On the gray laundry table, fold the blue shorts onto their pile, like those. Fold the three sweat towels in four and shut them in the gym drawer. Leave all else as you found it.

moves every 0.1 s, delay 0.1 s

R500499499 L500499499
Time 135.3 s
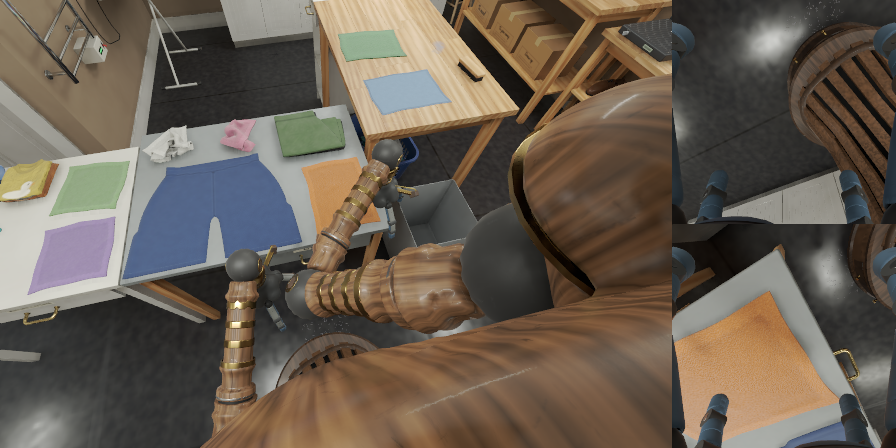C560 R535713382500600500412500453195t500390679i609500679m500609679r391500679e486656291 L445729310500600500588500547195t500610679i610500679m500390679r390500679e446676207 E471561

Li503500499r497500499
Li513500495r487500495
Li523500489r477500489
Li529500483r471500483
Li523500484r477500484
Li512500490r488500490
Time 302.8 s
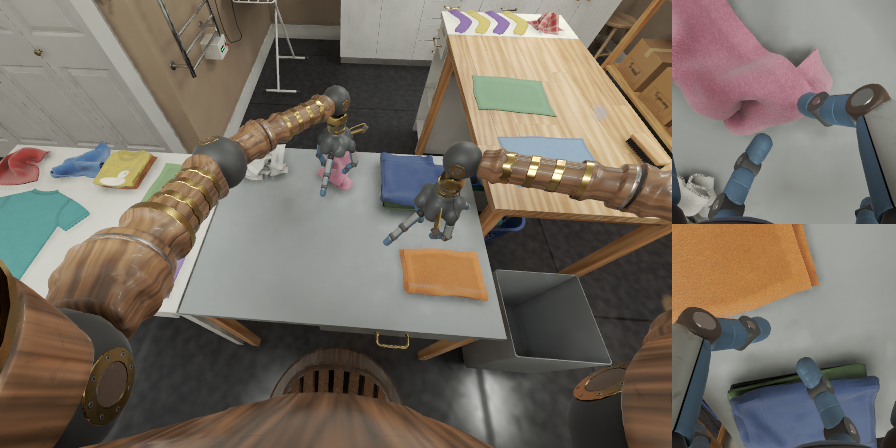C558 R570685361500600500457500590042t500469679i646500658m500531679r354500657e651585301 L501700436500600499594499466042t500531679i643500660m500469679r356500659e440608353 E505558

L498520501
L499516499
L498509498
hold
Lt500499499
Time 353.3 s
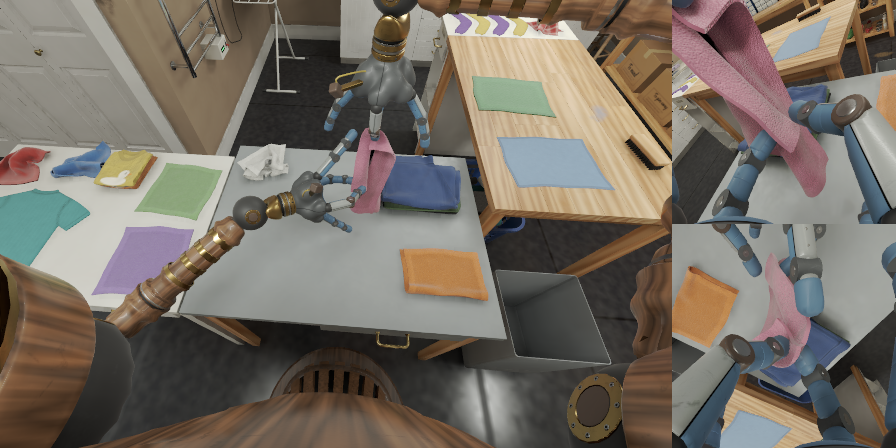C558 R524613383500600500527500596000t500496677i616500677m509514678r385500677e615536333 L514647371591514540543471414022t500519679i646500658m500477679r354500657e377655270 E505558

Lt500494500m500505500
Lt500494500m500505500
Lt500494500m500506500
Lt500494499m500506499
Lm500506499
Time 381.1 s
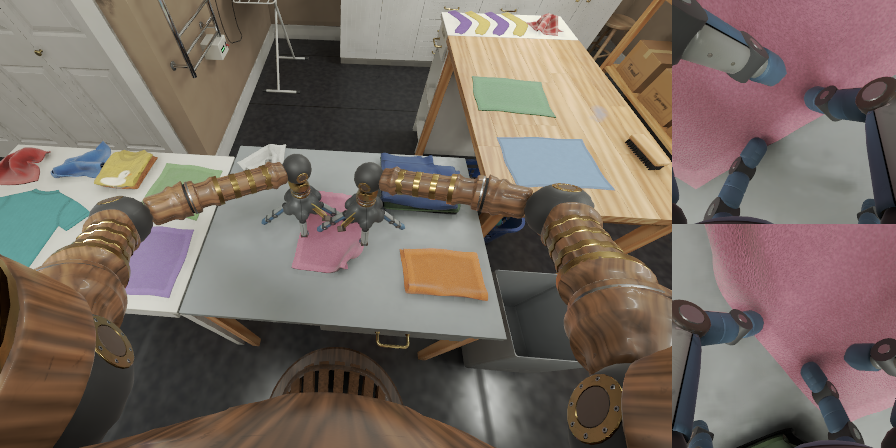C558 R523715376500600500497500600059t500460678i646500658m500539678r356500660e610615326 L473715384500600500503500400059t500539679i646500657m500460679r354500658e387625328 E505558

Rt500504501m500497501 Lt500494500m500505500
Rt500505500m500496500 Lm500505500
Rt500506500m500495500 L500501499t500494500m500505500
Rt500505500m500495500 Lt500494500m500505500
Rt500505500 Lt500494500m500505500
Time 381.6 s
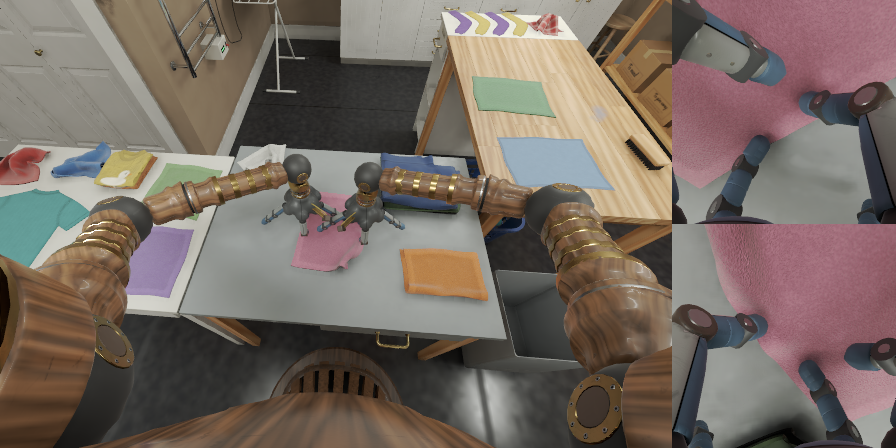C558 R523715376500600500497500600048t500467679i646500658m500534678r356500660e610615327 L473715384500600500503500400045t500531679i646500657m500467679r354500658e387625328 E505558

Rt500505500m500496500 Lt500494500m500505500
Rt500505500m500496500 Lt500494500m500505500
Rt500505500 Lt500494500m500505500
Rt500505500m500496501 Lt500494500m500505500
Rt500504500 L501500499t500494500m500505500
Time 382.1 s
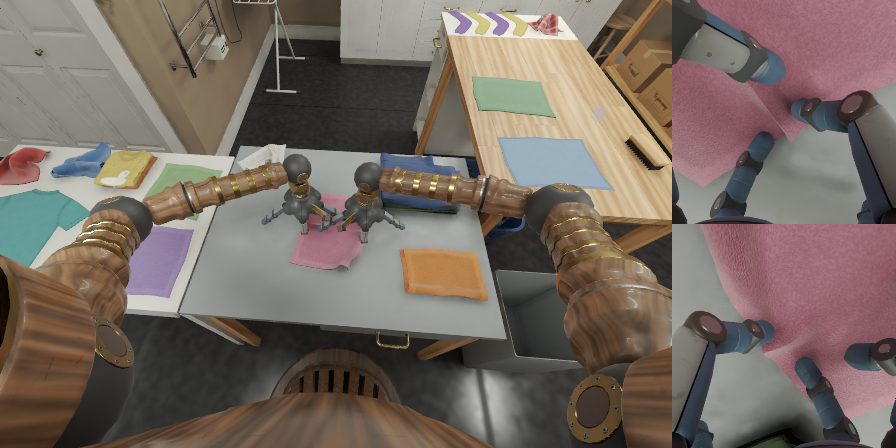C558 R523715376500600500497500600036t500474679i646500658m500530678r356500660e610615327 L473715384500600500503500400030t500523679i646500657m500473679r354500658e387625328 E505558

Rt500504500m500496500 Lt500494500m500505500
R501502498t500504500m500496500r498500498 Lt500494500m500505500
Rt500504500m500496500 L500501499t500494500m500505500
Rt500504501m500496501 Lt500494500m500506500
Rt500504501m500496501 L500500499t500494499m500506499
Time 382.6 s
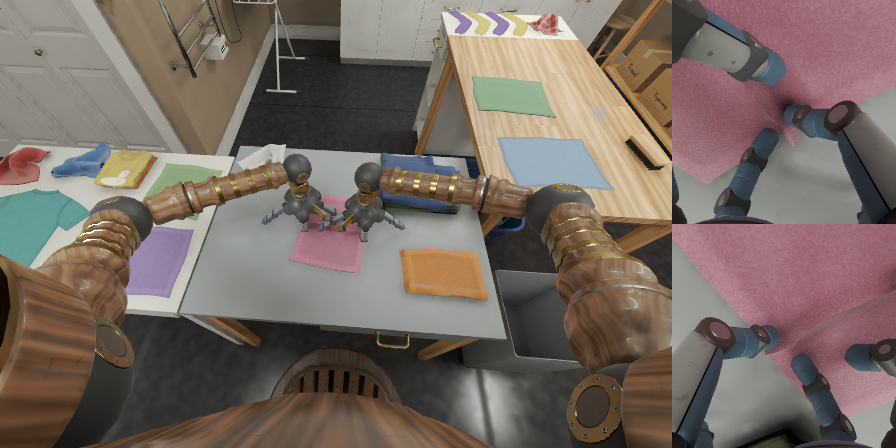C558 R523715376500600500497500600022t500482679i646500658m500523678r357500660e610615326 L473715384500600500503500400013t500512679i646500657m500479680r354500658e387625328 E505558

R500503499t500504500m500496500 Lt500494499m500507499
Rt500505500m500495500 Lt500495500m500506500
R500503498t500505500m500495500 Lt500495500m500506500
R500502498t500505500m500496500 L500501499t500494501m500502499
Rt500505500m500495500 Lt500490494i499500501m500515492r501500501
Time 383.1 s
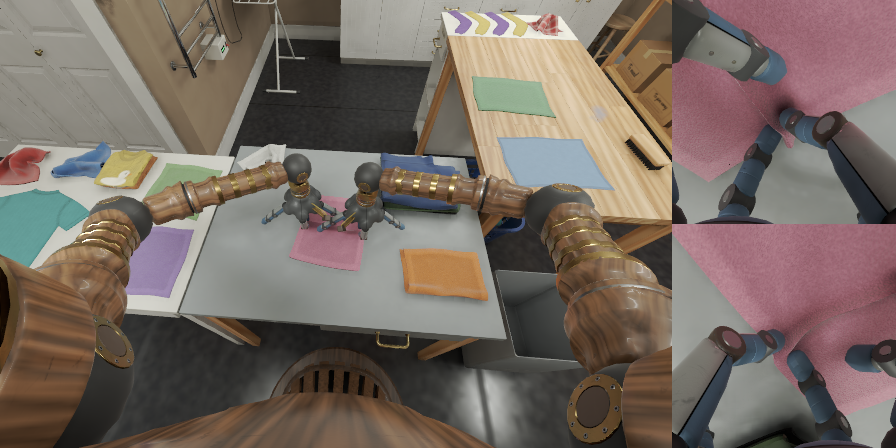C558 R523715376500600500497500600008t500489679i646500658m500517679r357500661e610615327 L473714384500600500503500400004t500507681i646500657m501483681r354500658e387625328 E505558

Rt500505500m500495500 Lt500477484i496500504m499533478r504500504
Rt500505500m500495500 Lt500468473i492500507m499548462r508500507
Rt500503499m500498499 L501500499t500466473i491500507m499548461r509500507
Rt500516490i496500503m500479487r499500499 Li491500507r508500507
Rt500527481i493500506m500463473r503500502 L500501499i492500506r508500506
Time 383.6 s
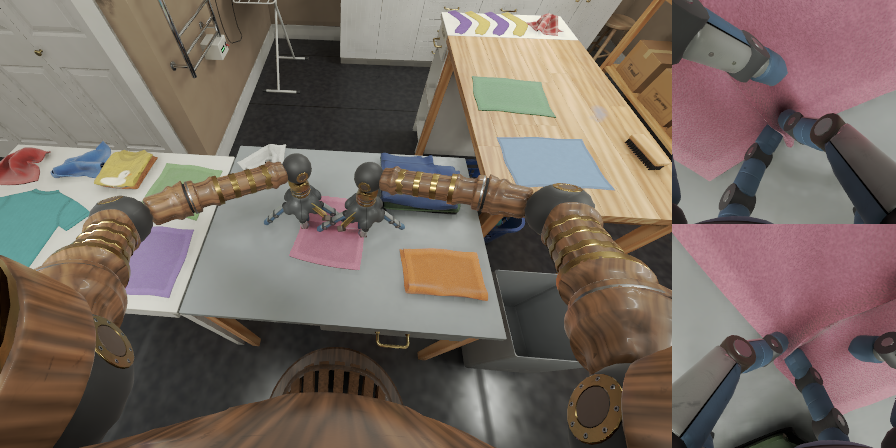C558 R523715376500600500497500600002t500493679i645500658m500515679r358500661e610615326 L473714384500600500503500400001t500506680i636500666m501486679r364500666e387625328 E505558

Rt500533474i492500506m500454462r506500505 Li492500505r508500505
Ri492500506r507500505 L500501499i492500505r508500505
Ri492500506r505500504 Li494500504r506500504
Ri492500505r504500503 Li493500504r507500504
Ri492500505r501500501
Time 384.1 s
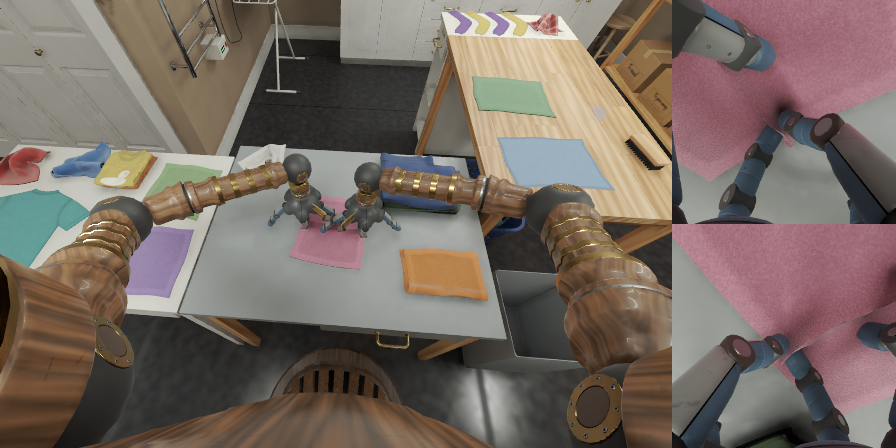C558 R523715376500600501497499600001t500494679i633500668m500514679r370500670e610615326 L473714384500600500503500400001t500506680i626500673m501486679r374500673e387625328 E505558

R500503498i492500505r501500500 Li497500501r503500502
Ri492500505 Li497500501r503500501
Ri491500505r501500501 Li496500501
Ri491500504r506500503 Li495500502r501500500
Ri493500503r506500503 Li496500502r503500501
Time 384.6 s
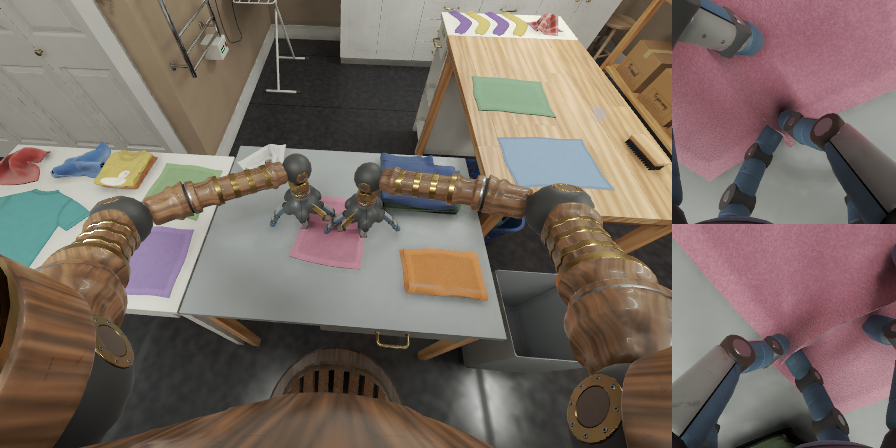C558 R523715376500600501497499600001t500494679i621500674m500514679r371500671e610615326 L473714384500600500503500400001t500506680i619500675m501486679r380500675e387625328 E505558

Rr503500502 Lr504500502
Rr504500502
Lr503500501
Rr502500501
Rr502500501
hold
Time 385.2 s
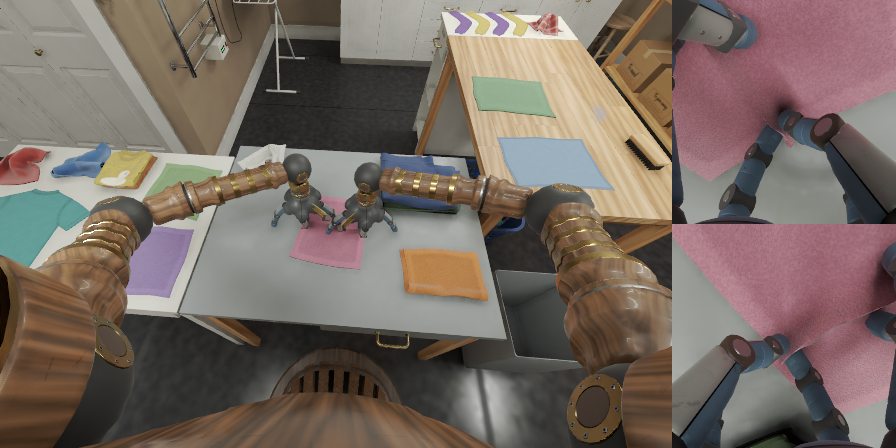C558 R523715376500600501497499600001t500494679i616500677m500514679r380500676e610615326 L473714384500600500503500400001t500506680i616500677m501486679r385500677e387625328 E505558

hold
R500498498 L500495499
R500492498r501500500 L500489499
R501486499 L500485499
R501482499r501500500 L501483499
R501480499r502500501 L501481499
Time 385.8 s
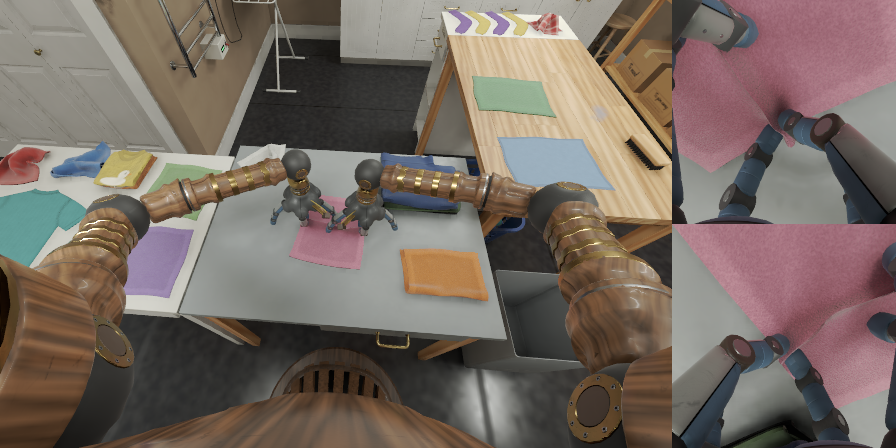C558 R523711376500600500497500600000t500494679i616500677m500514679r382500676e611613326 L473710383500600500503500400001t500506680i616500677m501486679r385500677e386624327 E505558

R501479500r503500501e502489505 L501479499
R501478500e502488505 L501478499e499489507
R501477500e503489504 L502477500e499488507
R502476500504500500500e507489501 L502476500504499500500e497490504
R502475499508499501500e512489498 L502476499508499501500
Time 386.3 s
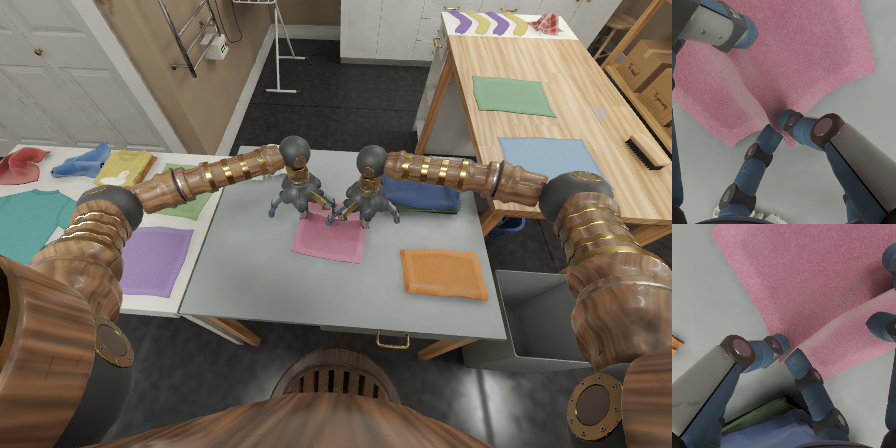C558 R523698376500600503497497600000t500494679i616500677m500514679r385500677e615606327 L474697384500600503504503400001t500506680i616500677m501486679r385500677e384618330 E505558

R504474500510498501500 L504475499511499501500
R506475501511498501500 L506475499511499501500
R508476503511499501500 L509476501511499501500
R510477504511499501500 L511477502511499501500
R512479505511499501500e516490492 L512479502511499501500
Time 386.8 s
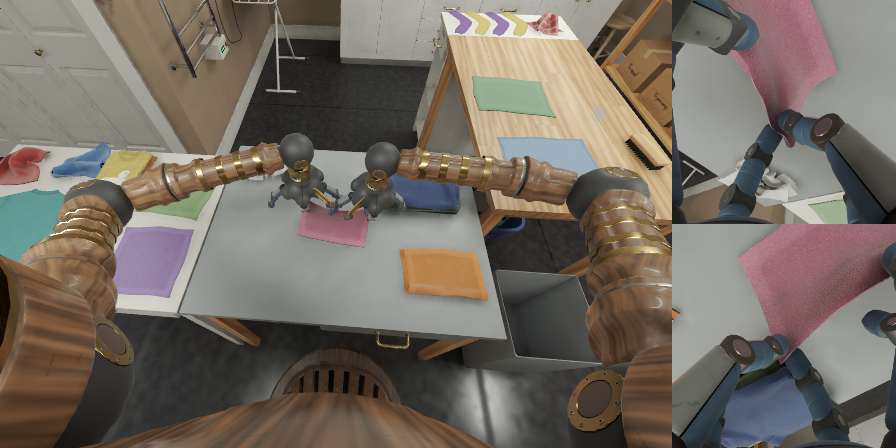C558 R526685378498598521495479598000t500494679i616500677m500514679r385500677e622602325 L477685385498598521506522403001t500506680i616500677m501485680r385500677e381615330 E505558

R513481505511499500500e517489492 L513480502511499501500
R515482505510499500500e517491490 L515482502510499501500e509494510
R516485504510499501500e518495487 L516484501510499500500e512495510
R518490502510499501500 L518489499510499500500e514499509
R519494500509499501500 L519495498509499501500
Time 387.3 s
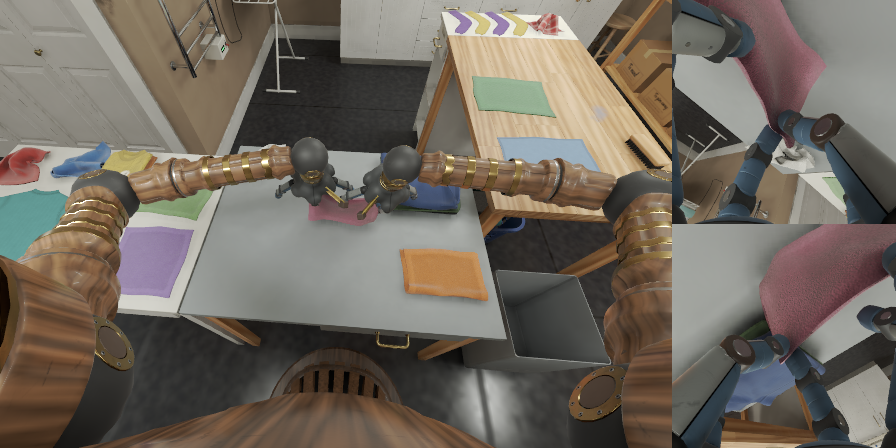C558 R534676382496592540493460591000t500494678i616500677m500514679r385500677e632597319 L484675387497592540507540409001t500505679i616500677m501485680r385500677e385612334 E505558

R519497499508499500500 L519498497508499501500
R518500499507499500500 L517499497508499500500
R515500498507499500500 L514500497507499500500
R512501497506499501500 L512501496506499500500
R506504495 L507504495e508502503
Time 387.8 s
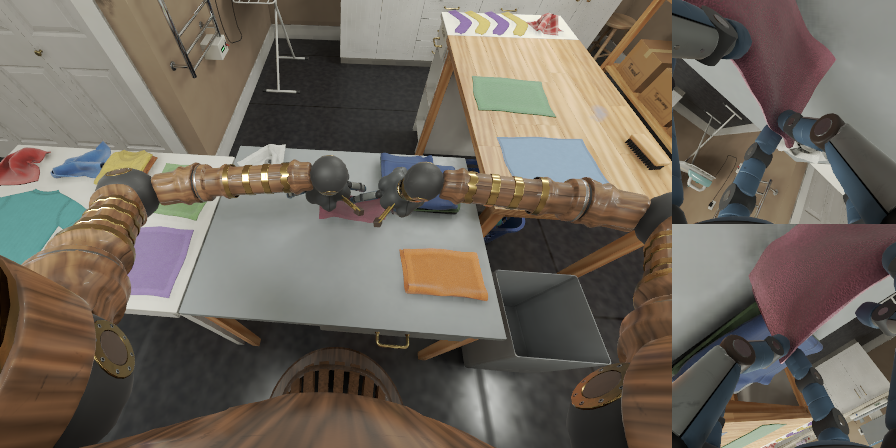C558 R544675382494585553491447584000t500495678i616500677m500515679r385500677e643599306 L494674387495584553509554416001t500505679i616500677m501485680r385500677e394616338 E505558

R502508493501500500500 L502508494
R499509492e498505499 L498510492
R498510489e498505499 L497510489
R498509486 L498508486
R498507483 L499507483
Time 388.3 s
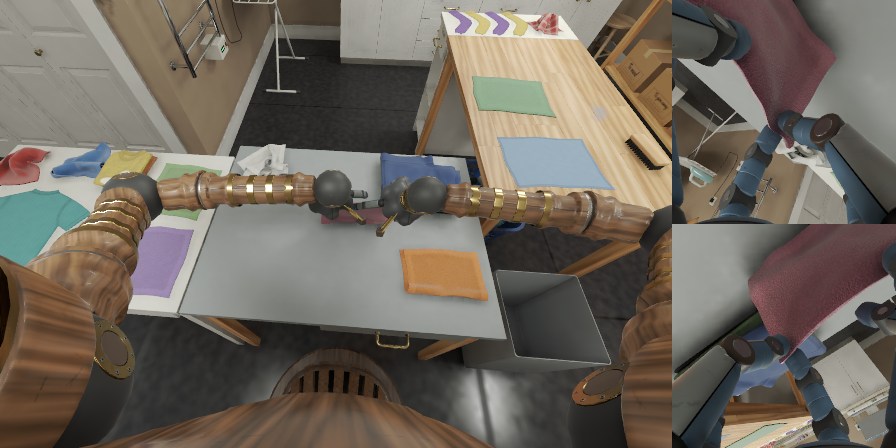C558 R544680378494584554491446584000t500495678i616500677m500515679r385500677e644601304 L494679383495584554509554416001t500505679i616500677m501485680r385500677e394617337 E505558

R498506481 L498506481500500501500
R498505479 L497506479e499504497
R498505478 L497505479e498504497
R497504478 L498504478e498505496
R497504478 L498504478e499506495
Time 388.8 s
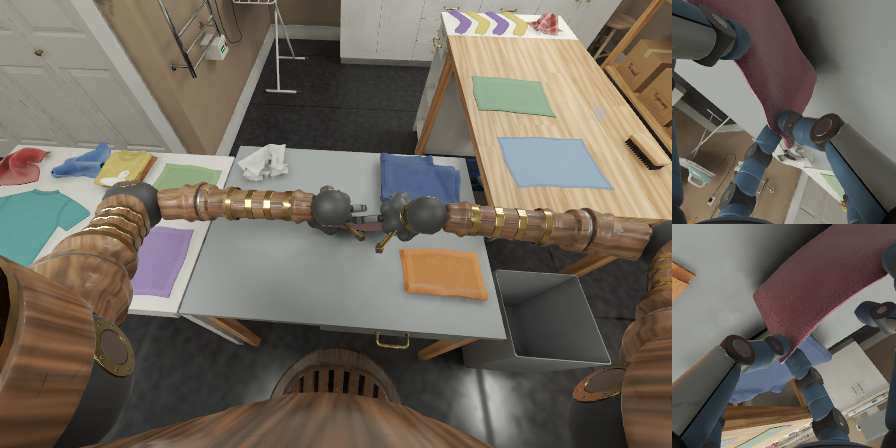C558 R543683367494584554491446584000t500495678i616500677m500515679r385500677e645606299 L493682371494584554508554416001t500505679i616500677m501485680r385500677e393621334 E505558

R498504478 L498504478e499506495
R498505478 L498505478e499507495
R498505479 L498506479e499507496
R498507481 L498507482e500506496
R498508483 L498508483e500506496
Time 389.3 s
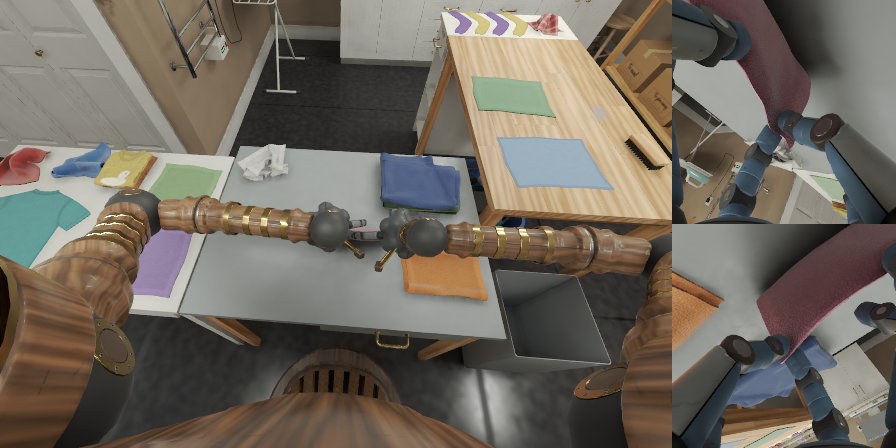C558 R542686356494584554491446584000t500495678i616500677m500515679r385500677e646610295 L492686360494584554508554416001t500505679i616500677m501485680r385500677e393625332 E505558

R498508485 L498508485e500506496
R498508487 L498509486e500505496
R498508489 L498508488
R499507490 L499507491
R499504494 L499504495
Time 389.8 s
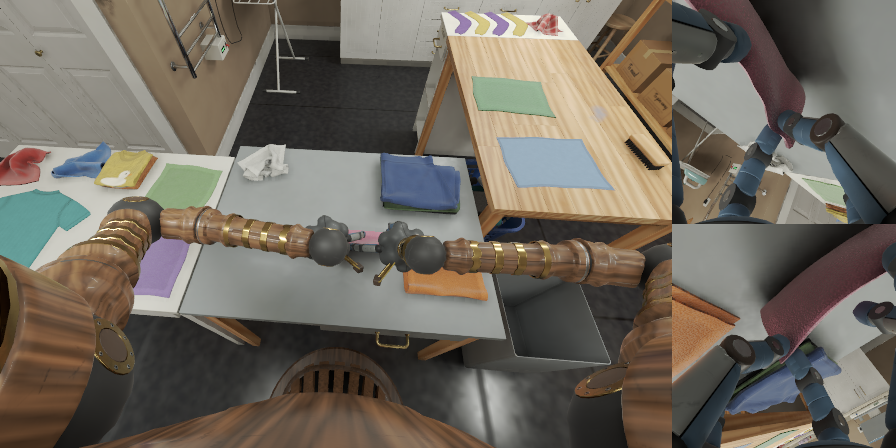C558 R541691349494584554491446584000t500495678i616500677m500515679r385500677e646614292 L492691354494584554509554416001t500505679i616500677m501485680r385500677e393628329 E505558

hold
hold
L500499499
R500499499
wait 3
R499504495e499500502 L498504495
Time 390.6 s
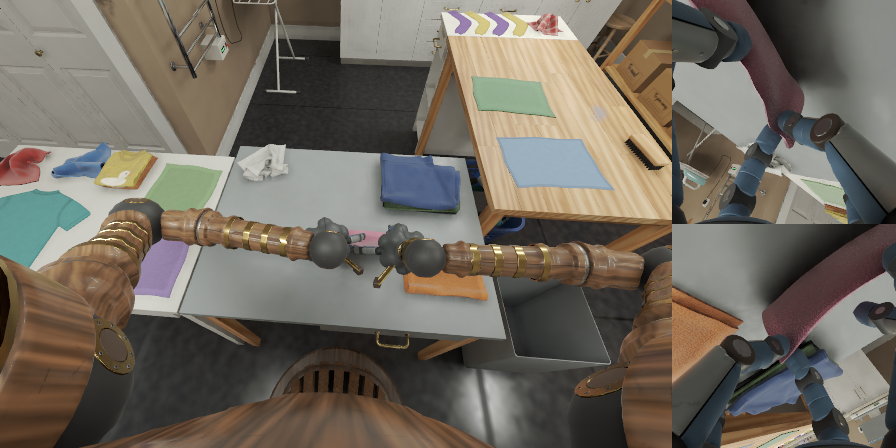C558 R541691349494584554491446584000t500495678i616500677m500515679r385500677e646614292 L492691354494584554508554416001t500505679i616500677m501485680r385500677e393628329 E505558

R499508491 L498508491
R499510489 L498511489499500499500
R499512488499501500500 L498512487
R499514486 L497514486
R499514485499500499500 L497515485499500500500
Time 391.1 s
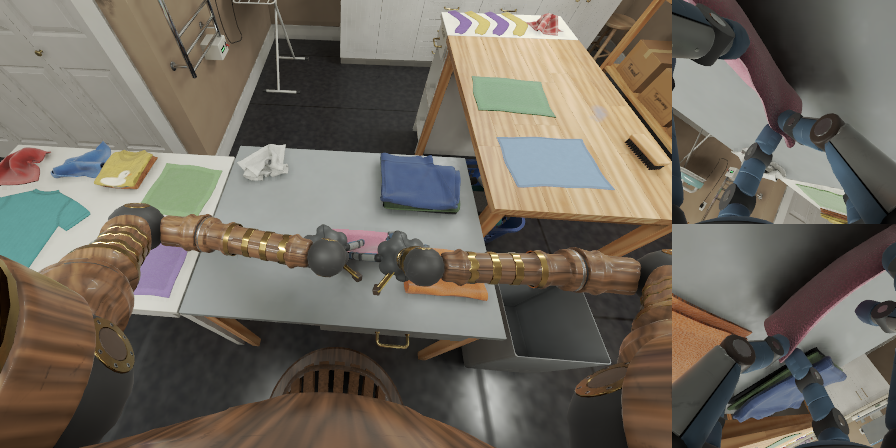C558 R541696345494585553492447584000t500495678i616500677m500515679r385500677e646617291 L491696349495585553509553416001t500505679i616500677m501485680r385500677e392630327 E505558

R499515484 L497516484e499504496
R499516483499500500500 L497516483499500500500
R499515483498500500500 L498515483498500500500
R498514484 L499515483
R498513485499500500500e497506498 L498514485
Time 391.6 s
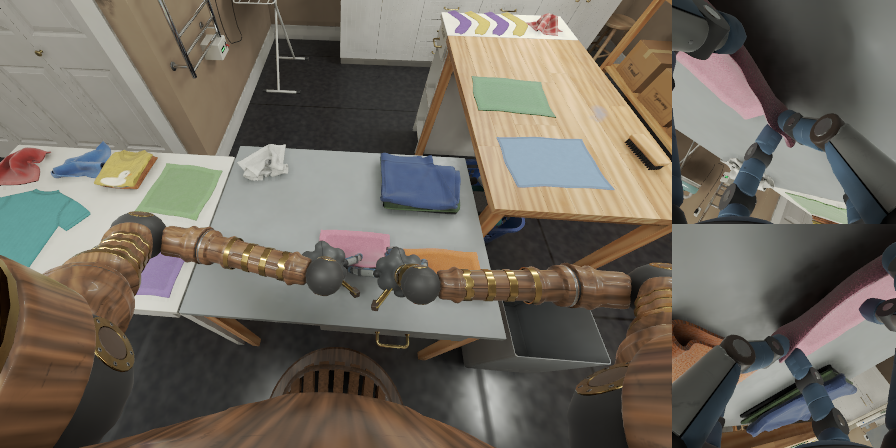C558 R541705336495586551491448585000t500495678i616500677m500515679r385500677e645621287 L490705341495586551509552415001t500505679i616500677m501485680r385500677e392634324 E505558

R498512486499500500500e498505498 L498512486499500499500
R498510487e498505497 L499510487
R498508490499500500500e498504497 L499508489499500500500
R500505493e499502499 L499504494
L499501498
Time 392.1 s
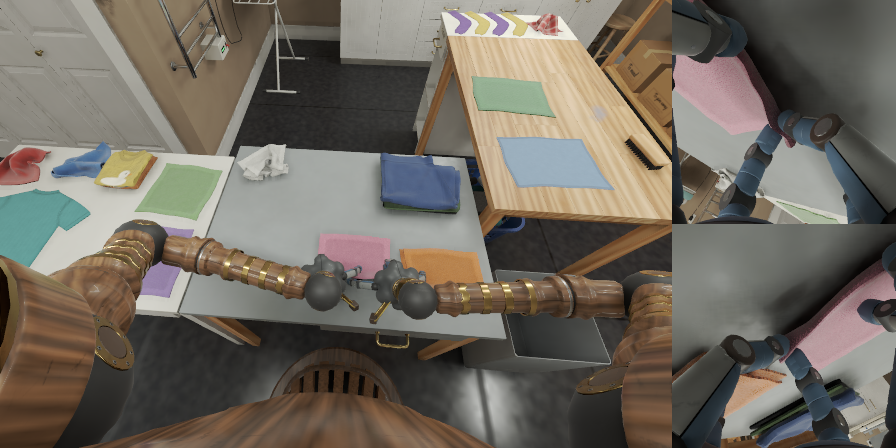C558 R540712329495587550491450586000t500495678i616500677m500515679r385500677e644625285 L489711334495587550509550414001t500505679i616500677m501485680r385500677e392637321 E505558

hold
R499499500
hold
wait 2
R499499500
hold
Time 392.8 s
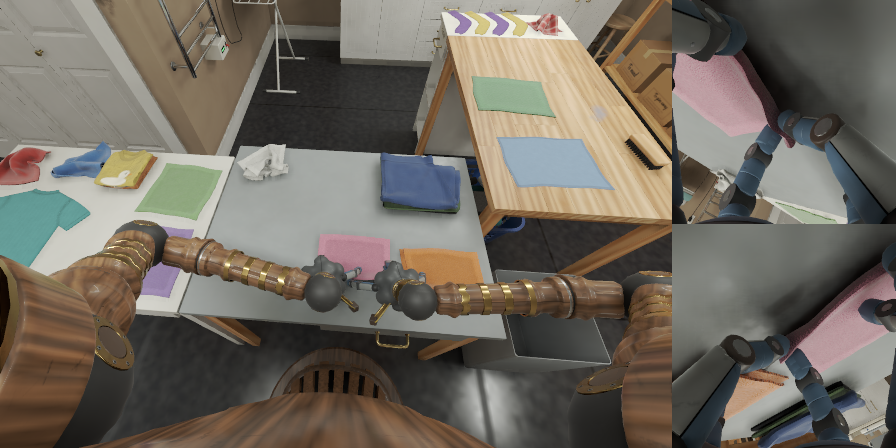C558 R540711329495587550491450586000t500495678i616500677m500515679r385500677e644625285 L489711334495587550509550414001t500505679i616500677m501485680r385500677e392637321 E505558

hold
R499500499
hold
Rt500526480i502500499m500460468r496500498 Lt500472478i503500499m499542466r497500499
R500498499t500503492i513500493m500483485r485500492 L499499499t500494491i514500492m499520484r486500493
R501498499t500476500i519500489m500514497r474500484 L498499499t500520500i520500488m499491496r477500486
R501498499t500471502i523500486m500526501r479500487 L498498499t500525501i525500483m499479500r478500486
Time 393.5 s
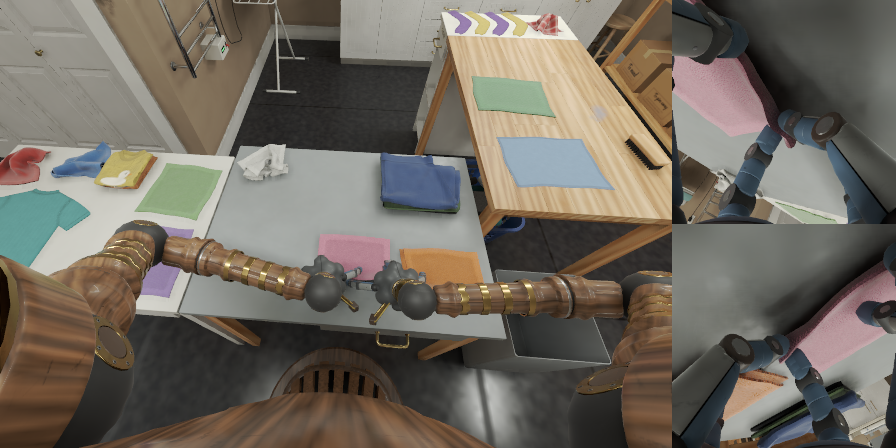C558 R540711329495587550491450586001t500493678i619500675m500514678r380500675e643625285 L489711334495587550509550414001t500507679i620500675m501486679r380500675e392637321 E505558

R501498499t500470502i519500487m500531504r485500490 L498498499t500527501i518500487m499475502r484500489
R501498499t500484501m500518503r491500493 L498498500t500515500m500484503r490500492
R502497499t500494500m500506501 L497497500t500505500m500495501
R502497499i502500498m500499500 L497497499r498500498
R502496498m500499500 L497494497i501500499r495500496
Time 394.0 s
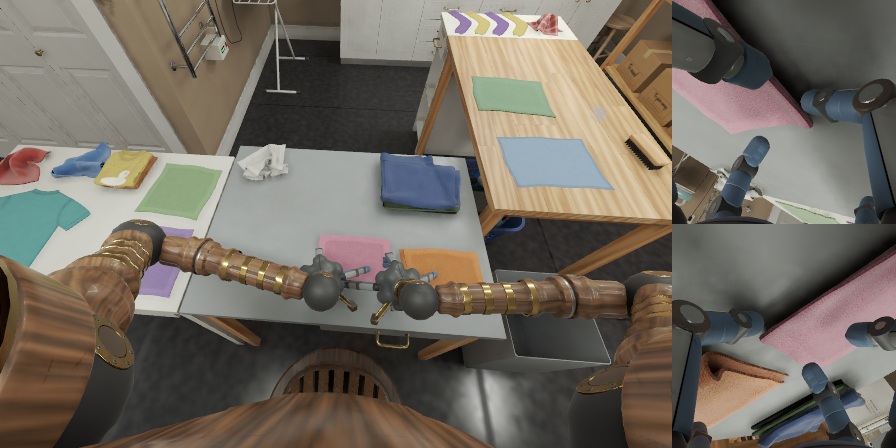C558 R541710329495587550491450586061t500460679i645500658m500541679r354500658e644624284 L488710334495587550509550414052t500536679i645500658m500464679r357500661e391636321 E505558

R501494496 L496489494r495500496
R501492494i502500498 L495484493r497500497e496493503
R501491494 L495481495
R501490495 L495479502499501500500r499500499
R501489496498500499500 L496479508498501500500r497500497
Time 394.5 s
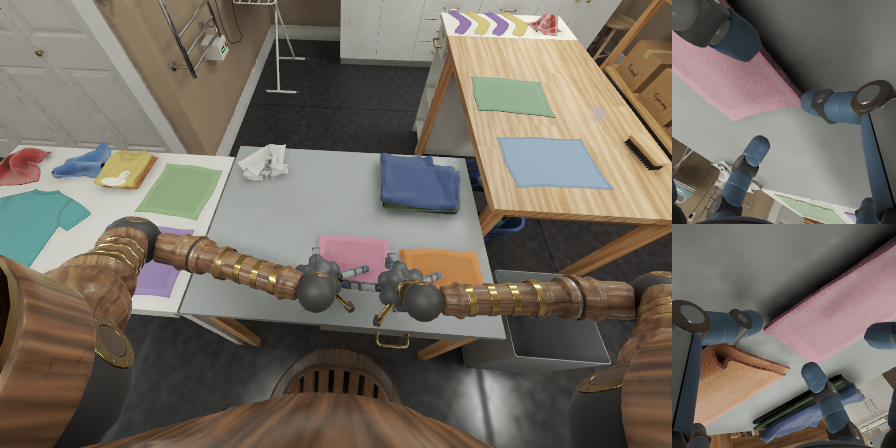C558 R542707328495587550491450586061t500460679i644500659m500540679r354500657e646622284 L486704332495587550509550414050t500535679i646500657m500465679r356500659e389634322 E505558

R502488498496499499500 L497479514497501500500
R503487500496499499500 L498480519496501500500
R503486502496499499500 L498482523496501500500e493485508
R503486504496499499500 L499484525496502500500e494484509
R504486505495498499500 L500487528495502500500e495486508
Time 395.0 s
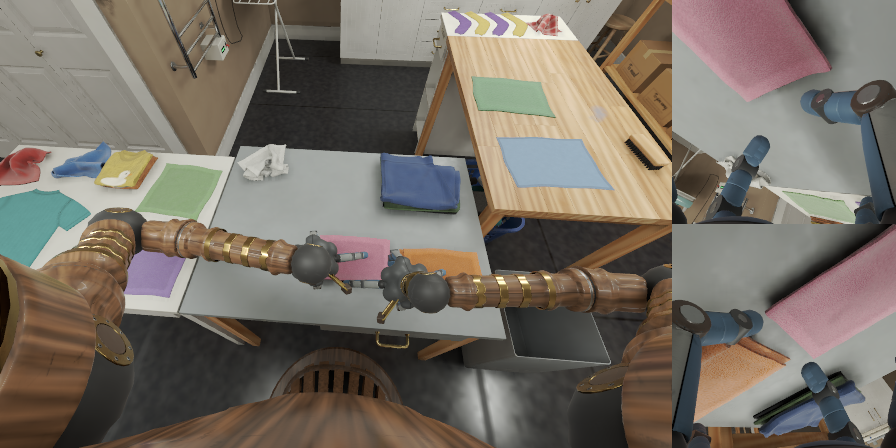C558 R543701327495590544489456589061t500460679i644500659m500540679r354500657e648618286 L485693340496590544507544411050t500535679i646500657m500465679r356500660e385628324 E505558

R504486506495498499500e504481513 L501491531495502500500e497488508
R504486508495499499500 L502494533496502500500e499488509
R504486510495499499500 L502495535495502500500e501488509
R505487511495498499500 L502496535495502499500e502488509
R505488511495498499500 L502496535495502499500e503489510
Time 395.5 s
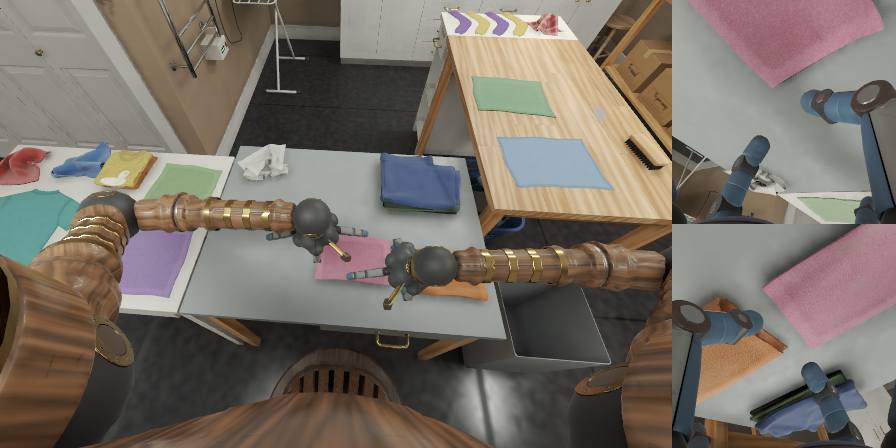C558 R546693331496593536486464592061t500460679i644500659m500540679r354500657e650608292 L486689358497594535503535406050t500535679i646500657m500465679r356500660e384621329 E505558

R505489512495499499500 L502496535495502499500e506489511
R506490513495499499500 L503496536495502500500
R506491514495498499500 L503497536496502500500
R505492514495498499500 L503497536496502499500
R505492515495499499500 L502497536495502499500e512489513
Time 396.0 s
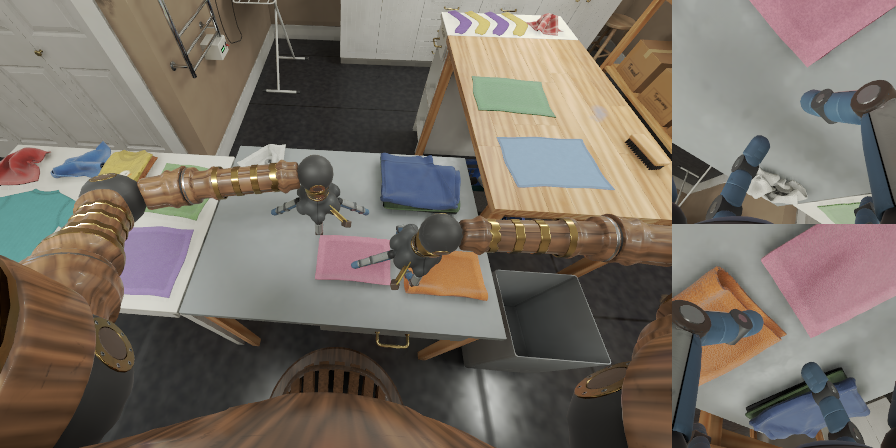C558 R549688338497597526482474595061t500460679i644500659m500540679r354500657e650598297 L487687377498597525500525403050t500535679i646500657m500465679r356500660e387615335 E505558

R504492515495499499500 L502497535495502500500e514488515
R504493515495498499500 L502498534496502500500e516490514
R504494514495498499500 L503498533496502499500e517492513
R504495514495499499500 L502498533496501499500e518492512
R504496514495499499500 L502498531496501500500
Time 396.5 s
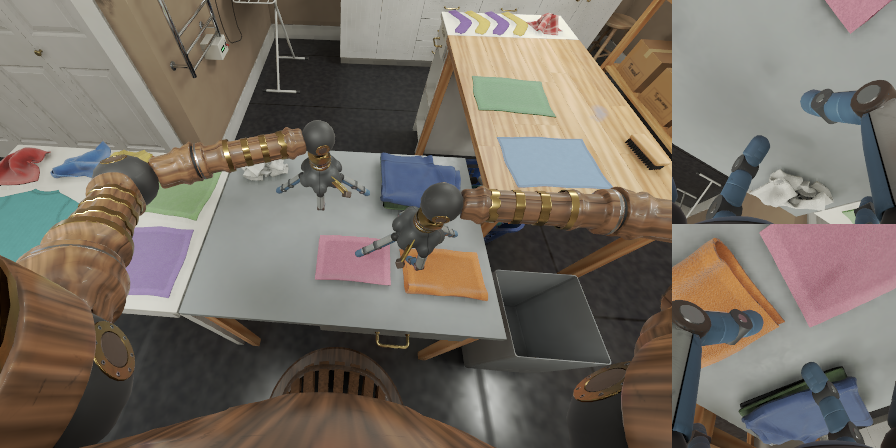C558 R552684346498599516479484596061t500460679i644500659m500540679r354500657e649591302 L489687397500599515496515401050t500535679i646500657m500465679r356500660e395609342 E505558

R504496513496499499500 L502498530496502500500
R504497512496499499500 L502498529497502500500
R503497512496499499500 L502498527497501500500
R502497512497499499500e494493510 L502499525497501500500e522492511
R503498511497499499500e494494509 L501499523497501499500e522492511
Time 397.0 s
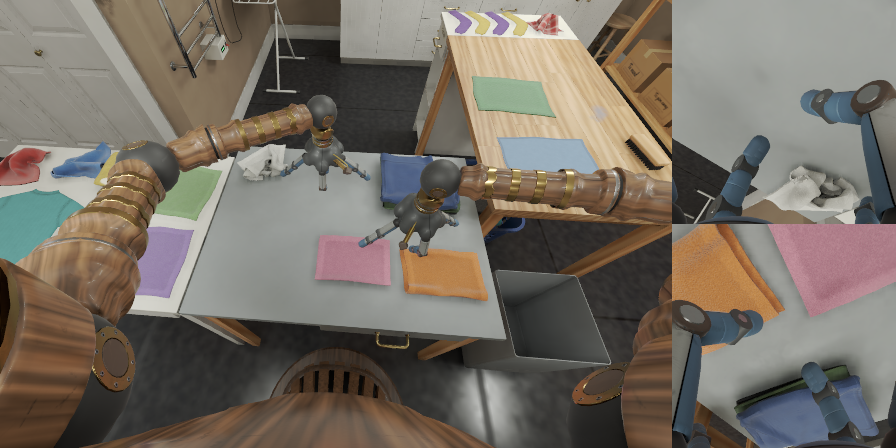C558 R554683353499600507477493597061t500460679i644500659m500540679r354500657e647587306 L491686413500600507493507400050t500535679i646500657m500465679r356500660e406606348 E505558

R502499510497499500500e494497508 L501498522498501499500
R501499509497499500500 L501499520498501500500
R501498508497499499500 L501499518498501500500
R501498505 L501498513499501500500
R500499502
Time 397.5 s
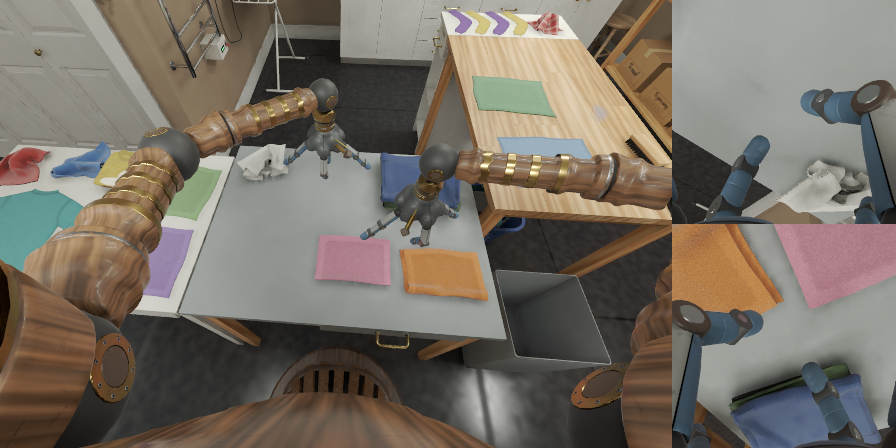C558 R556682359500600501475500597061t500460679i644500659m500540679r354500657e644584311 L492686426501600500491500400050t500535679i646500657m500465679r356500660e418601353 E505558

R500499499500500500500
hold
L499500499500500500500
L499500499
hold
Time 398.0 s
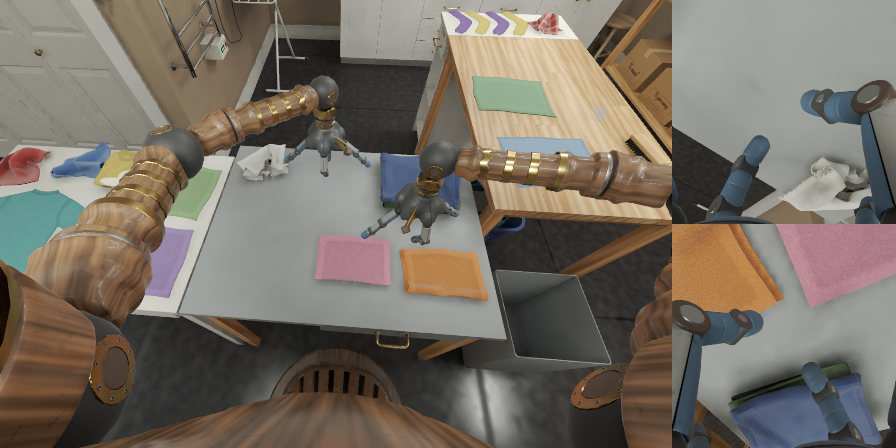C558 R556682359500600500475500597061t500460679i644500659m500540679r354500657e644584311 L492686427500600500491500400050t500535679i646500657m500465679r356500660e418601353 E505558

R499500499
hold
L498499499
hold
R499500499
hold
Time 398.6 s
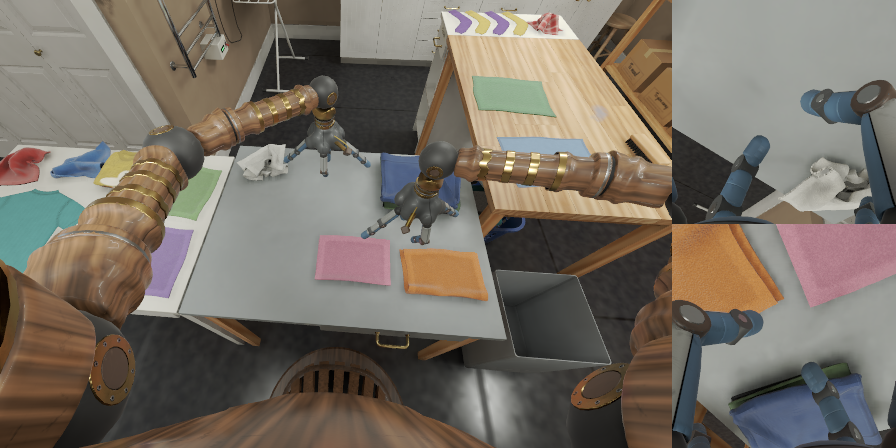C558 R556682359500600500475500597061t500460679i644500659m500540679r354500657e644584311 L492686427500600500491500400050t500535679i646500657m500465679r356500660e418601353 E505558

hold
hold
B500506500
B501518500
B501531500
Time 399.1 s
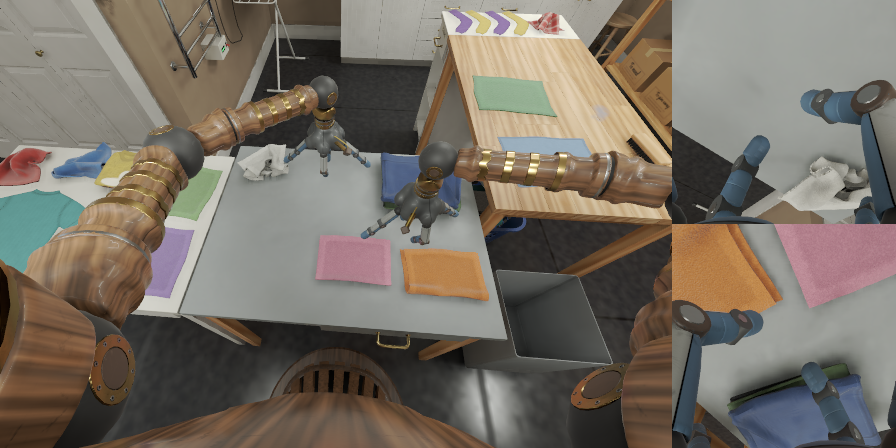C558 R555683359500600500475500597061t500460679i644500659m500540679r354500657e643585311 L491686427500600500491500400050t500535679i646500657m500465679r356500660e417601353 E505558

B501541500
B502551501
B502558501
B502562501
B502563500
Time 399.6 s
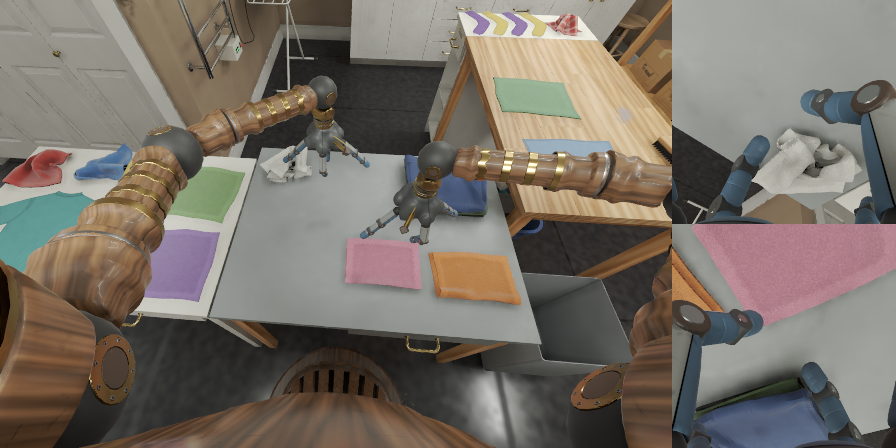C558 R555683359500600500475500597061t500460679i644500659m500540679r354500657e647585311 L491686427500600500491500400050t500535679i646500657m500465679r356500660e421601352 E505558

L501498498 B502562500
B502559501
B502554501
B502546501
B501536501
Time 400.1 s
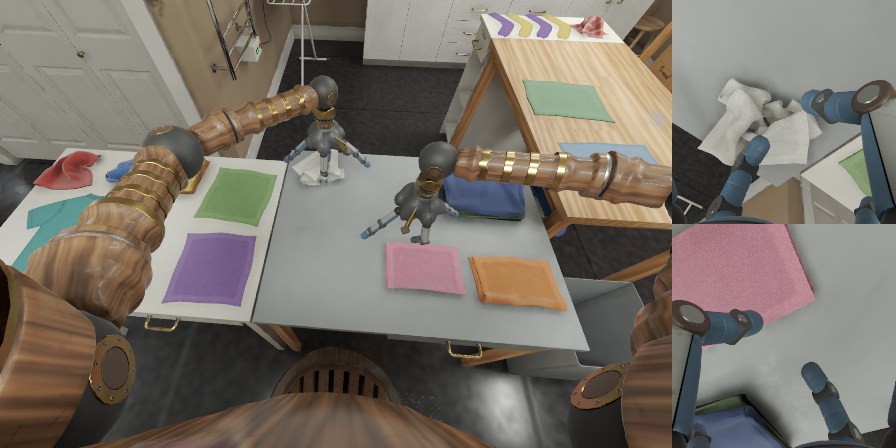C558 R556683359500600500475500597061t500460679i644500659m500540679r354500657e647585310 L492686427501600500491500400050t500535679i646500657m500465679r356500660e422601352 E505558

B501525501
B500512500
hold
hold
hold
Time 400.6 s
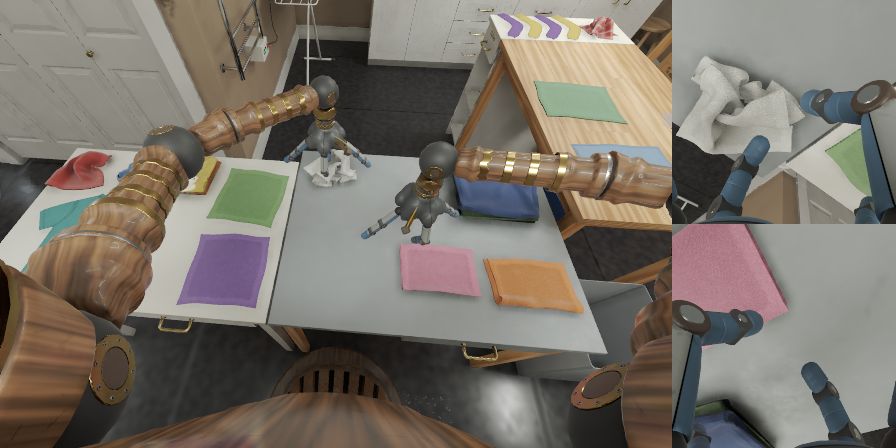C558 R556683359500600500475500597061t500460679i644500659m500540679r354500657e644585310 L492686427500600500491500400050t500535679i646500657m500465679r356500660e418601353 E505558

hold
hold
hold
hold
hold
